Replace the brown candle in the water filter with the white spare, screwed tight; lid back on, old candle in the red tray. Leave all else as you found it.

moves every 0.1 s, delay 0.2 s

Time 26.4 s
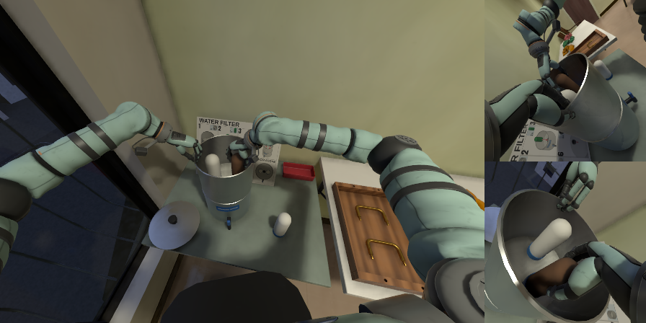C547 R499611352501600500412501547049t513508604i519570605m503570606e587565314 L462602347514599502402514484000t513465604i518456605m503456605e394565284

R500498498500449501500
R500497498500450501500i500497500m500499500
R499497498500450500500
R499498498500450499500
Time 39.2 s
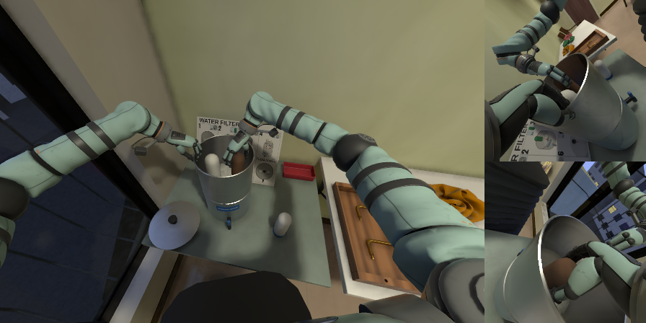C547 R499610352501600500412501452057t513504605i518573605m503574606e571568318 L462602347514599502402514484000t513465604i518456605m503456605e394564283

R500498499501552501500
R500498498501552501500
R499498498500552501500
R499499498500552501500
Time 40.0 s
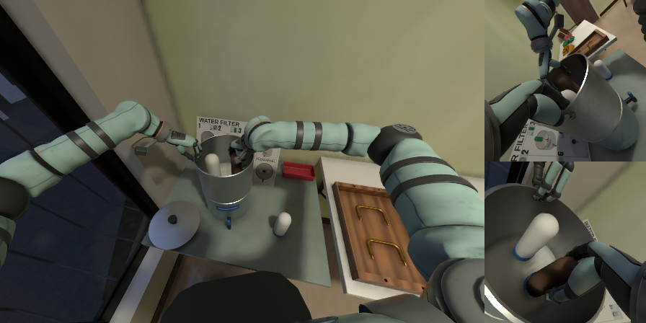C547 R499610352500600499453501588057t513504605i518574605m503574606e583559317 L462602347514599502402514484000t513465604i518456605m503456605e394564284

R501498499501534499500t500504500i500495500m500495500
R502498499500520499500i500501500
R502498499500509499500t500504500i500502500m500500499
Rt500501500i500499500m500499499
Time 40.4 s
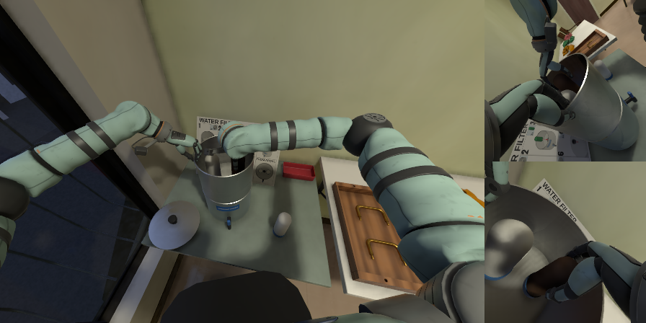C547 R499610352499600500518500598054t513506605i518572605m503572606e569555320 L462602347514599502402514484000t513465604i518456605m503456605e394564284

Rt501513499i500489500m500495499
Rt502530493i499477497m500488498
R501499498500498500500t504544484i499469492m500483496
R501499498500492500500t503538487i499473493m501486496
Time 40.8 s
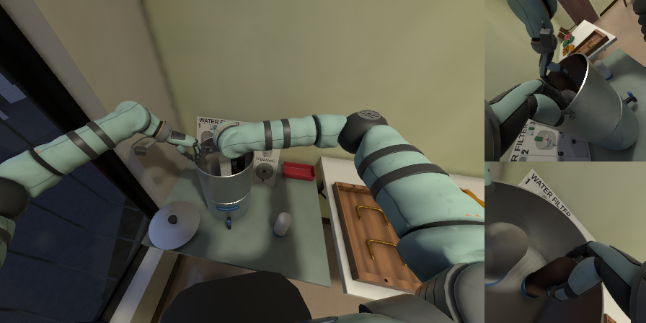C547 R499609353500600500526500597048t513510605i518571606m503570605e567554320 L462602347514599502402514484000t513465604i518456605m503456605e394564284

R501499499500482500500t502532490i499476494m501486497
R501499499499466500500t501524494i499481496m501489498
R501499499499454500500t500516497i499487498m501492499
R502499498500449501500t499511499i500491500m501494500
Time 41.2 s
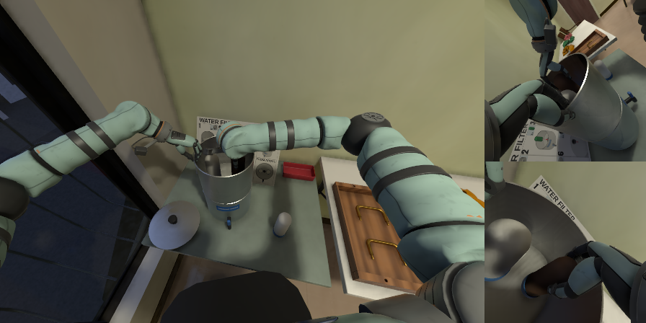C547 R499609352500600500512500599044t514512605i518569605m503568605e570556320 L462602347514599502402514484000t513465604i518456605m503456605e394564284

R502499498500447501500t499508500i500494500m501496500
R501499499500447501500t499506500i500495500m501497500
R500499499500447501500t499505500i500496500
R500499499500447500500t499504500i500497500m500498500
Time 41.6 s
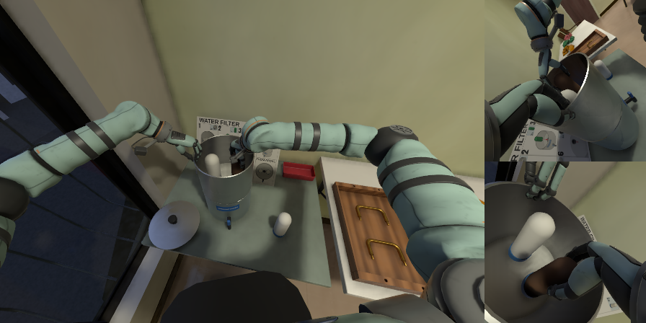C547 R499609352501600500443501582046t513510605i518569605m503568605e585561316 L462602347514599502402514484000t513465604i518456605m503456605e394564284

R500499500499448500500
R500499500499448501500t499505500
R500499499500447501500t499511499i499494500m501496500
R500499498500447500500t500517498i499490499m501494499
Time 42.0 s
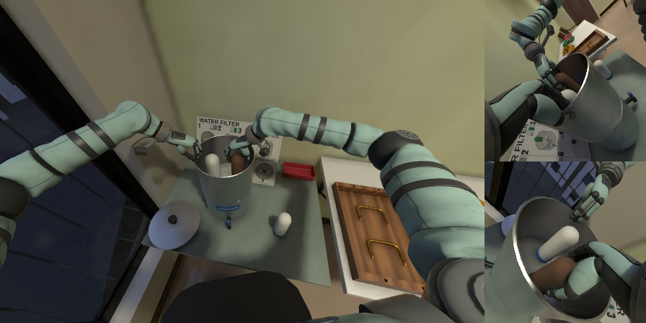C547 R499609353501600500401501516048t513509605i518569606m503568605e585563315 L462602347514599502402514484000t513465604i518456605m503456605e394564284

R500499498500447500500t500520496i499488498m501493498
R500498498500447500500t499515498i500490499m500494499
R500498498500452499500t499509499i500494499m500496499
R500498498501466499500t500502500i500499500m500499500
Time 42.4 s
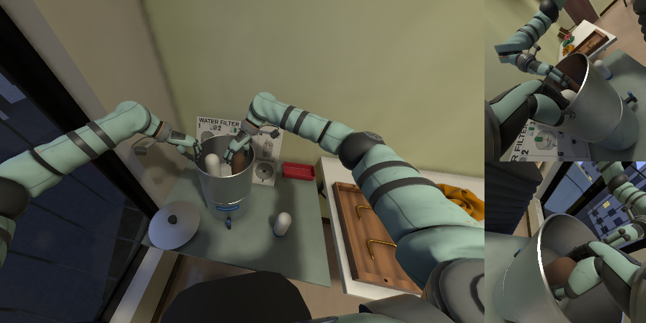C547 R499609352499600500419499441046t513510605i518568605m503568605e569566319 L462602347513599502402514484000t513465604i518456605m503456605e394564284

R500498498501481499500t500499500i500501500m500501500
R500498498501499499500t500499500i500502500m500502500
R501499499501516499500t499499500i500502500m500503500
R502499499500533499500t499498500i500503500m500503500
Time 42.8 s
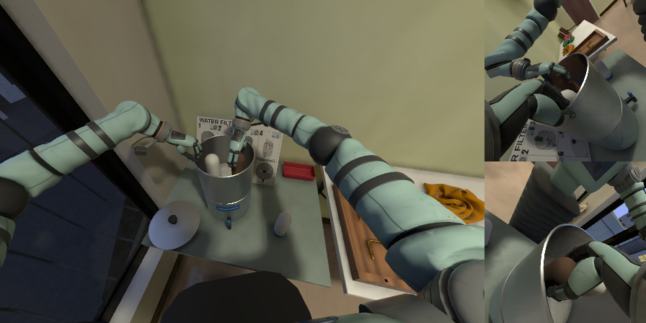C547 R499609352499600499459499409048t514508605i518569605m503568605e552563319 L462602347514599502402514484000t513465604i518456605m503456605e394564283

R503498498500546500500t500497500i500504500m500504500
R503498499500552501500i500503500
R502499499500553501500t500499500m500503500
R501498499500553500500
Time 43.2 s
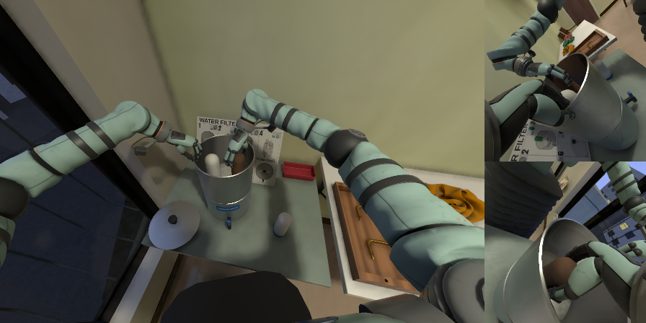C547 R499609352501600500424501435054t513506605i518572605m503572605e566566319 L462602347514599502402514484000t513465604i518456605m503456605e394564283

R500498498501553500500m501501500e533495491
R500498498501552501500
R500499498500552501500
R499499499500552501500
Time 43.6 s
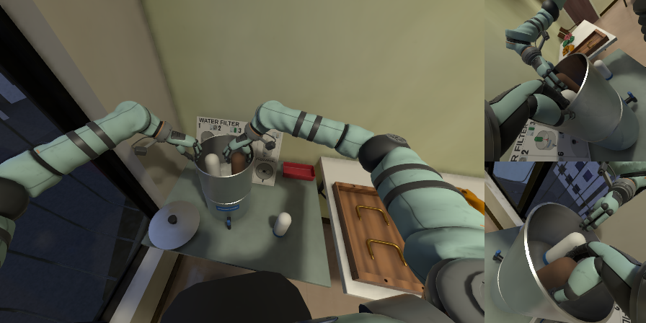C547 R499609352502600500400502510057t513504605i518574605m503574605e584565315 L462602347514599502402514484000t513465604i518456605m503456605e394564284

R499498499501553501500
R499497499501553501500
R499498500500553500500
R499498500500553499500
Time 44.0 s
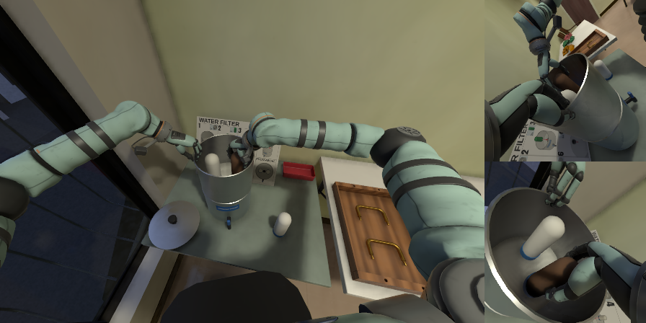C547 R499609352501600499437501577057t513504605i518574605m504574605e585560315 L462602347514599502402514484000t513465604i518456605m503456605e394564284

R500498499501548499500t500504500i500496500m500496500
R501498499501534499500t500505500i500495500m500495500
R502498499500518499500m500495500
R502498498500501499500t500506500m500499500 Lt504462474m502519487
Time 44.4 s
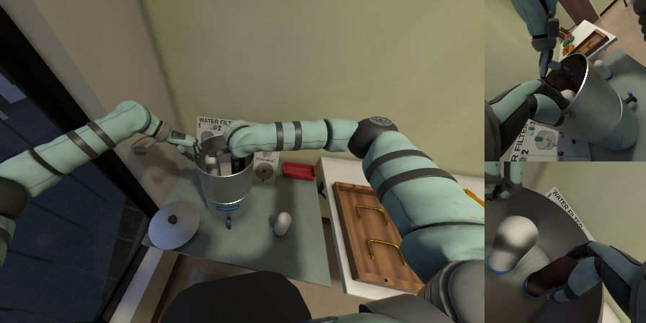C547 R499609352499600500508500600056t513505605i518573605m504574605e571557320 L462602347514599502402514484000t513465604i518456605m503456605e394564284

R502498498500485500500t501520497i499487499m500495499
R502499499500467500500t502535491i499477496m500489497
R502499499500453500500t502534490i499476495m500488497
R502499499500448500500t501530492i499478496m500488498
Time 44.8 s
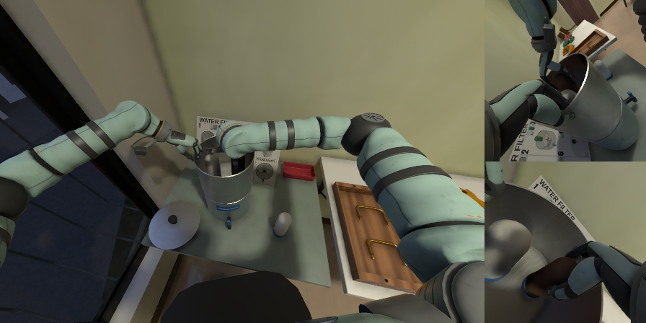C547 R499609352500600500513500599047t514511605i518570605m504570605e570556320 L462602347514599502402514484000t513465604i518456605m503456605e394564284

R501499499500447500500t499521496i500483498m500491499
R501499499500447500500t499515498i500488499m501493500
R501499500500447501500t498510498i500491499m501495499
R500499500499447501500t499507499i500493499m501496499
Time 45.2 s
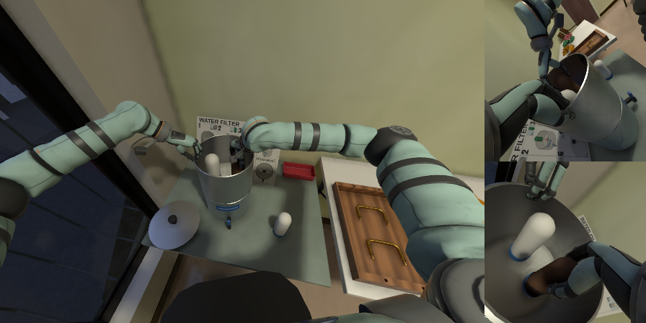C547 R499609352501600500443501582045t514512605i517569605m503569605e584561316 L461602347514599502402514484000t513465604i518456605m503456605e394564284

R500499500499447501500t498506500i500495500m501497500
R500498500500447501500t498505500i500496500
R500498499500447501500t498504500i500497500m500498500
R500499498500448500500t499506500i500496500
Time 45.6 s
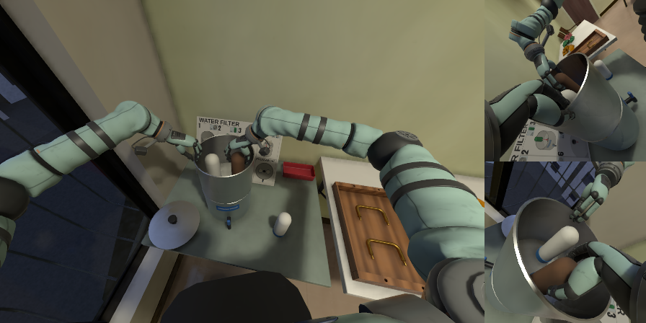C547 R499609352501600500401501516047t513510605i518569605m503569605e585564315 L462602347514599502402514484000t513465604i518456605m503456605e394564284

R500499498500448500500t499509499i500494499m500497499
R499498498500447500500t500512499i500493500
R499498498500451500500t500509500i500495500
R500498498500466499500t500502500i500499500m500499500
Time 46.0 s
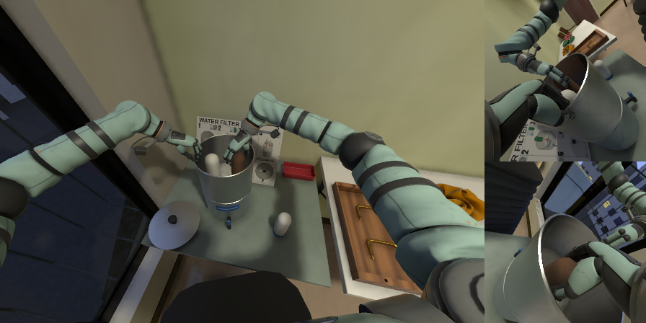C547 R499609352500600500419500441047t513509605i518569605m503569605e569566319 L462602347513599502402514484000t513465604i518456605m503456605e394564284

R500498498501482499500t499499500i500501500m500501500
R500499498501499499500t499499500i500502500m500502500
R501499498500516499500t499498500i500503500m500503500e512510499
R502499499500534499500t499498500i500504500m500504500
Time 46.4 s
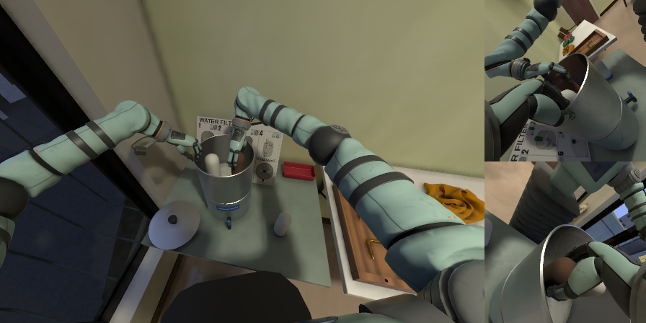C547 R499609352499600500460499409049t514508605i518569605m503569605e552563319 L462602347514599502402514484000t513465604i518456605m503456605e394564283

R503499499501547500500t499498500
R503498499501552500500
R502498499500553501500m500502500
R501499499500553501500
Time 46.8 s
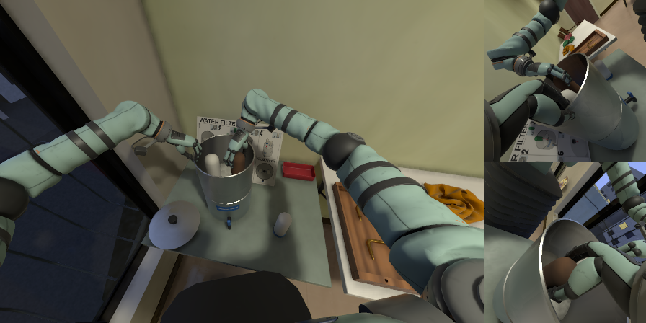C547 R499609352501600500424501435055t513505605i518573606m503573605e566568318 L462602347514599502402514484000t513465604i518456605m503456605e394564283

R501499498500553501500m500501500
R500498498500552501500i499501500
R500498498500551501500
R500499498500552501500
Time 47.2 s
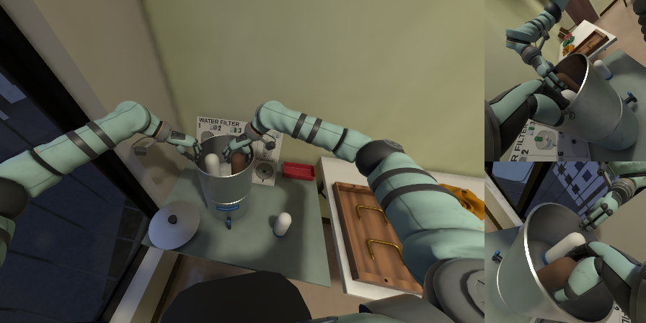C547 R499609352501600500401501510057t512504605i518573606m503574605e584568314 L462602347514599502402514484000t513465604i518456605m503456605e394564284

R499498499501553500500
R499498500501553500500
R499498500501553500500
R499498499500552500500
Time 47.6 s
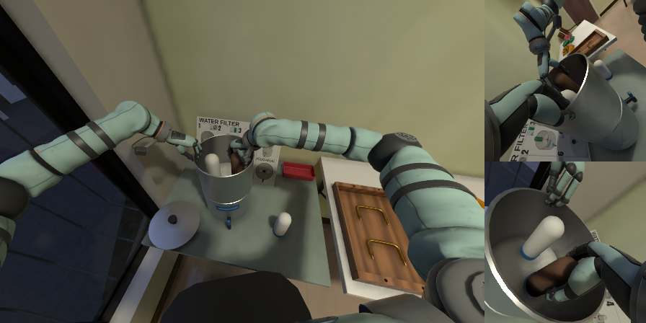C547 R499609352501600499437501577057t512504605i517574606m503574605e585564315 L462602347514599502402514484000t513465604i518456605m503456605e394564284

R500498499500548500500t500502500i500497500m500496500
R501498499501535499500t500503500i500496500m500495500
R502498499501520499500m500495500
R502498499500509499500t500503500i500501500m500501500
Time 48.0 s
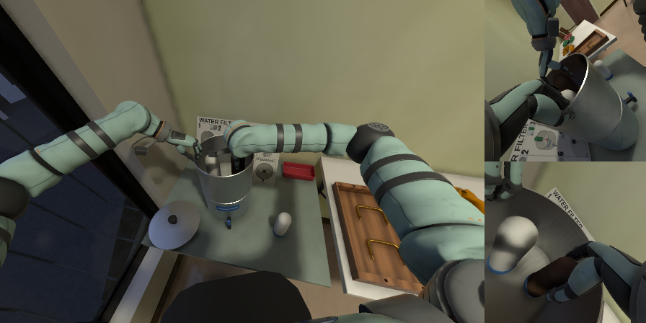C547 R499609352499600499508501600057t512505605i517574606m503574605e572560319 L462602347514599502402514484000t513465604i518456605m503456605e394564284

Rt500503500i500502500
hold
Rt501505500i500495500m500497500
Rt501520497i500484499m500491499
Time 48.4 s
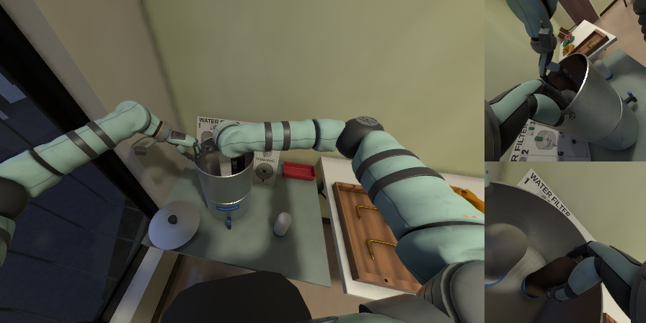C547 R499609352500600500527500596052t512508605i517573606m503572605e567558320 L462602347514599502402514484000t513465604i518456605m503456605e394564284

Rt503536489i500474495m500485497
Rt504543484i499470493m501484496
R500499499t503535489i499476495m501488497
Rt503530492i499478496m501487498
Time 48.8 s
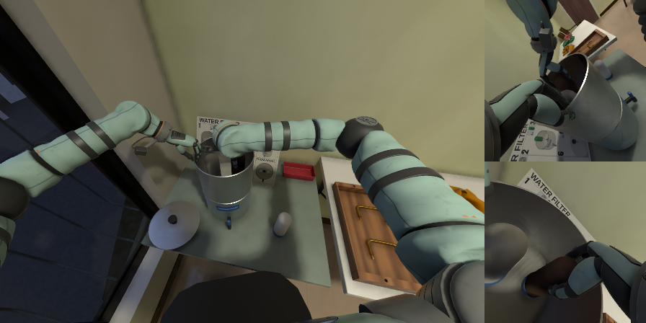C547 R499609352500600500527500596044t512512605i518569605m503569605e567558320 L462602347514599502402514484000t513465604i518456605m503456605e394564284

Rt502522495i500483497m500490498
Rt502514498i500489499m500493499
Rt501509499i500492499m500495499
R500499498500495500500t501506500i500495500m501496500
R500498498500488500500t501505500i500496500m501497500
R501499498500474501500t501504500i500497500
R501499499500458501500m500497500
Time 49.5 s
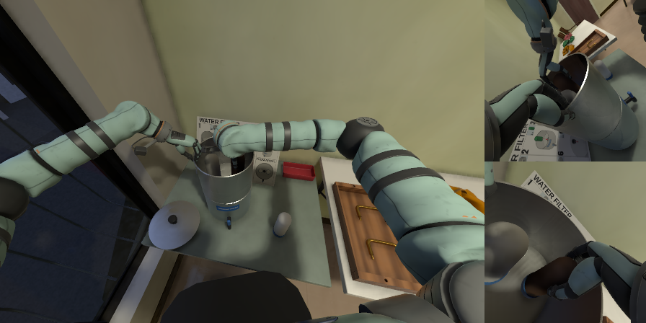C547 R499609353501600500521500598047t512510605i518570605m503569605e567558320 L462602347514599502402514484000t513465604i518456605m503457605e394564284

R501499499500449500500t501508499i500494499
R501499499500447500500t501512498i500492499m500495499
R501499499500447501500t500513498
R501498499500447501500t500510499i500494500
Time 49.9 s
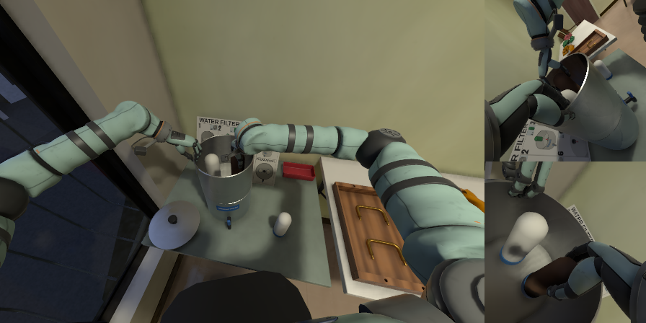C547 R499609352501600499459501591047t513510605i518569605m503569606e580563317 L461602347514599502402514484000t513465604i518456605m503457605e394564284

R501498499500448500500t500507500i500496500m501497500
R500498499500448500500t499505500
R500498499500447501500t499504500i499497500m501498500
R500499499500447501500
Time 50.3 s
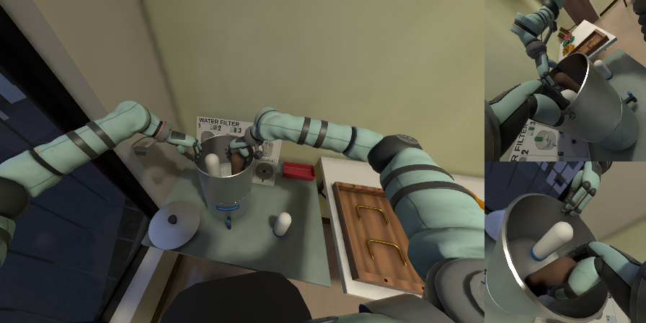C547 R499609352501600499407501536047t514509605i518569605m503568605e587565314 L462602347514599502402514484000t513465604i518456605m503456605e394564284

R500499499500447500500
R500498499500447500500t498508499i500496500m500497499
R500498498500447500500t498510499i500495500
R500498498501447500500t498509499
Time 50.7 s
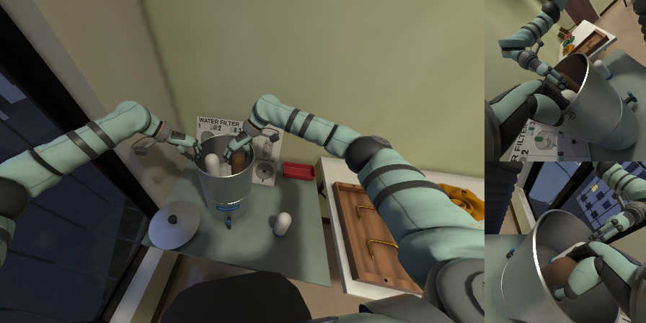C547 R499609353500600499409500459048t514509605i517570605m503568606e576568317 L462602347513599502402514484000t513465604i518456605m503456605e394564284

R500498498501458500500t499504500i500498500m500499500
R500498498501473499500t500499500i500501500m500501500
R500498498501491499500t500499500i500502500
R501498498501507499500t500498500i500502500m500502500
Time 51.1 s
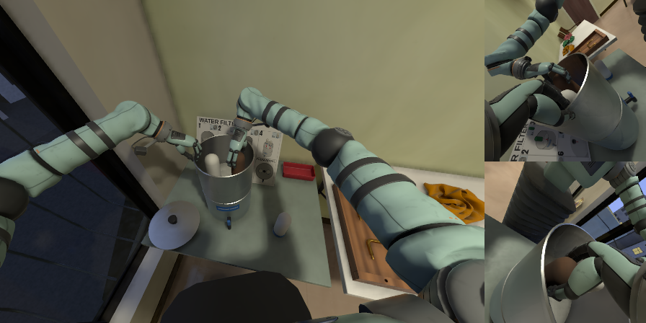C547 R499609352499600499455499411048t514509604i518569605m503568605e555564319 L462602347514599502402514484000t513465604i518456605m503457605e394564283

R502499498501525499500t500498500i500503500m500503500
R502499498500543499500t500497500i500504500m500504500
R503498499500552500500t500497500i500502500
R503498499500555500500t500499500i500501500m500503500
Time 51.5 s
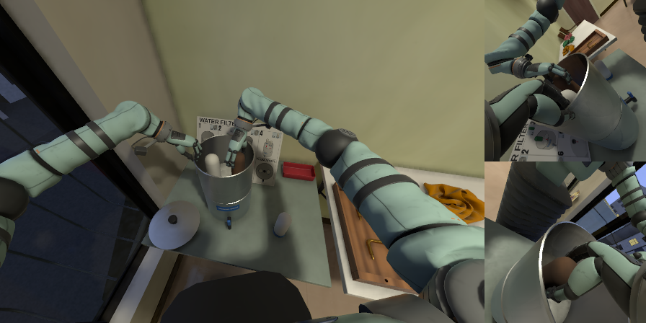C547 R499609352500600500437500423053t514506604i518572605m503571605e558565319 L462602347514599502402514484000t513465604i518456605m503456605e394564283

R502499499500555500500t499500500
R500499498501555501500
R500499498501555501500
R500498498500555501500 Lt506462474
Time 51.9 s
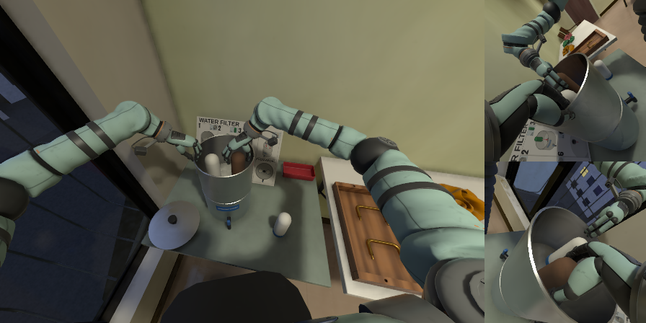C547 R499609353501600500400501494057t514504604i518574605m503574605e579568316 L462602347514599502402514484000t513465604i518456605m503456605e394564283

R499498498500554501500
R499498498500554501500t499501500m501499500
R500498500501544501500t499507500i500494500m501493500
R500498500501528500500t500511500i500489500m500489500
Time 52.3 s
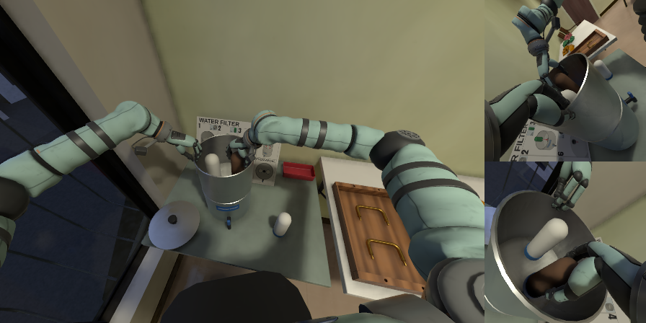C547 R499609352501600499428501569057t513504604i518574605m503574605e587562315 L462602347514599502402514484000t513465604i518456605m503457605e394564284

R500498499500509500500t500509500i500495500m500498500
R501498499500493500500t502522496i500487498m500495498
R502499498500474500500t504539488i499477495m500489497
R501499498500457500500t504545483i499471492m500485496
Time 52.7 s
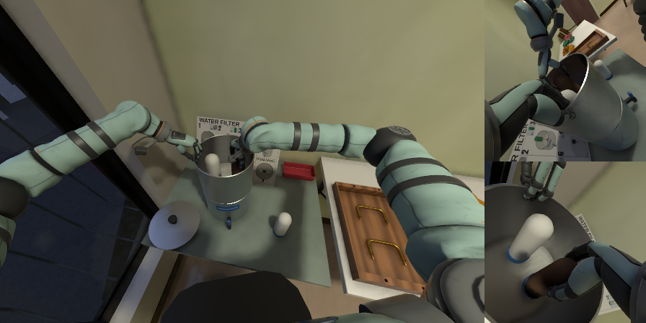C547 R499609352500600500452500588048t513509605i518569606m503570606e583561316 L462602347514599502402514484000t513465604i518456605m503456605e394564284

R501498499500448500500t503543483
R501498500500445500500t504545480i499467490m501480495
R500498500500445500500
R500498500499445501500t503544481m502481495
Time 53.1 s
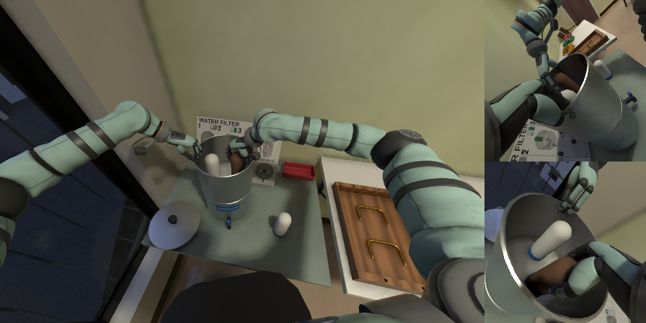C547 R499609352501600500409501542044t514513605i517569605m502569605e587562315 L461602347513599502402514484000t513465604i518456605m503457605e394564284

R499498499499445501500t502542484i501470492m502483496
R499498498500445500500t500537487i501474494m502485497
R499498498500445500500t499533490i501477495m502488497
R499498497500445500500t498527493i500481497m502489498
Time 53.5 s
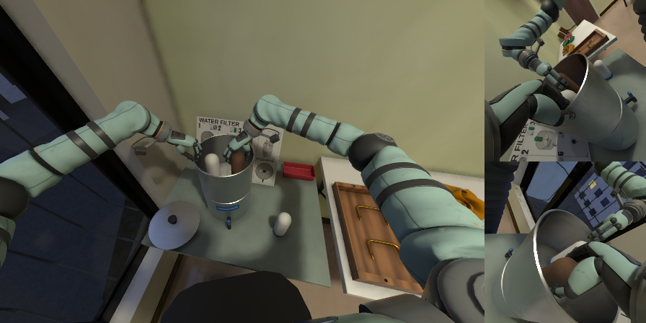C547 R499609353500600500408500461044t514512605i517568605m502568605e577566317 L461602347513599502402514484000t513465604i518456605m503457605e394564284

R499498497500456500500t498523495i499484497m501491498
R499498497500472500500t499522496i499486498
R500496497500486499500
R500493498500494499500t500533491i499481496m501489498
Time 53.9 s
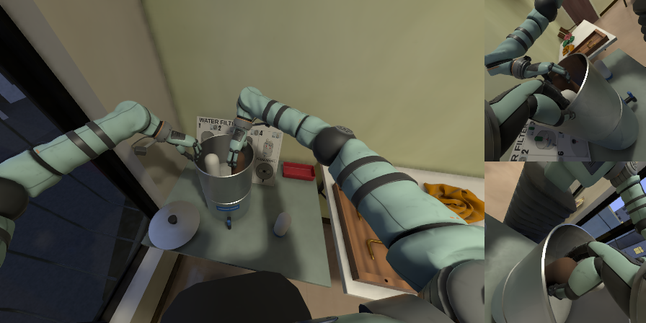C547 R499609353499600500455500411045t513510605i518568605m503568605e556563319 L462602347514599502402514484000t513465604i518456605m503457605e394564283

R500493498t503545483i499472492m501485496
Rt504548480i499470491m501483496
Rt504548479m500483495
Rt503547480
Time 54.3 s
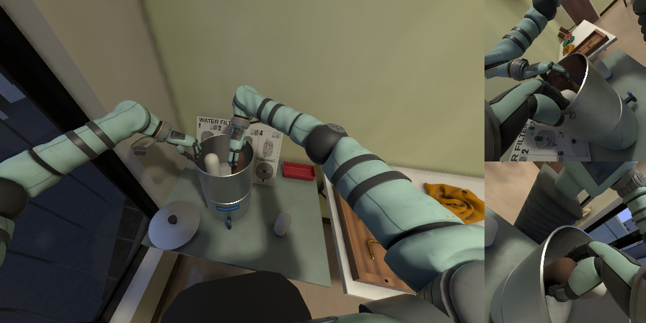C547 R499608353500600500463500407044t513510605i519567605m504568605e550562319 L461602347514599502402514484000t513465604i518456605m503457605e394564283

Rt502541486i496475493m500486496
R500497497500501500500t500520497i498488499m500493499
R500500497500502500500t501500500i501500500m501500500
R500500497500503500500t501499500i501501500m500501500
R500499497500503500500t501499500i501502500m500502500
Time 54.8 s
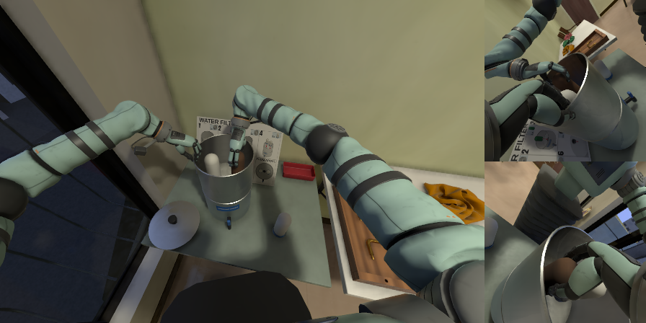C547 R499608353500600500462500407045t512510605i520567606m504568606e551562319 L461602347514599502402514484000t513465604i518456605m503457605e394564283

R500499499500505500500t500499500i500502500m500502500
R499499500500509500500t500498500i500504500m500504500e500506499
R499499500500522500500t500493499i499507500m500507500
R500498499500537500500t500496500i498505500m500505500
